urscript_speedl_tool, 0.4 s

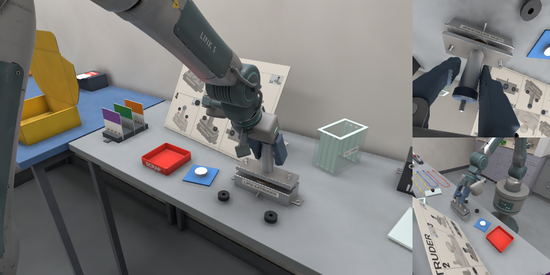R 121 366 593, 32 85 42, -80 0 60, 42. Camera 473, -2 47 88, 100 4 0

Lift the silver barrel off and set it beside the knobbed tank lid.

speedl(in_tool([-0.002, 0.000, 0.004, 0.00, 0.00, 0.00]), a=5)
rq_move(137)
